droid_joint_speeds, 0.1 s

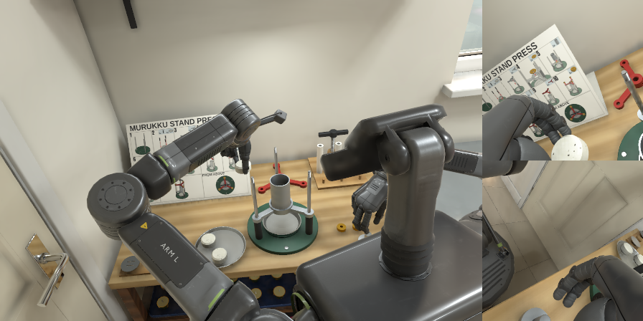R joints 64 71 -54 126 112 -75 -50, 326 -207 85, 0 0 -100, -18 98 0, 32, tips 15 23 124, 23 70 125, 6 70 125, -10 40 66, -22 39 60. L joints 123 30 -94 100 79 -80 67, 541 72 257, 0 0 -100, -100 8 0, 36, tips 15 -21 124, 24 -73 125, 6 -72 125, -10 -43 57, -22 -42 52. Torso joints 200. Base. Camera -173 287 794, 78 -23 -58, -36 -93 -11

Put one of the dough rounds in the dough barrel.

[0.02, 0.00, 0.01, 0.01, 0.01, -0.01, 0.02, 0.67, 0.000, 0.000, 0.000, 0.000, 0.000, 0.000, 0.000, 0.000, 0.000, 0.000, 0.000, 0.000, 0.000, 0.000, 0.000, 0.07, -0.41, 0.09, 0.01, 0.05, 0.00, 0.23, 0.78, 0.000, 0.000, 0.000, 0.000, 0.000, 0.000, 0.000, 0.000, 0.000, 0.000, 0.000, 0.000, 0.000, 0.000, 0.000, -0.007, 0.000, 0.000, 0.00]
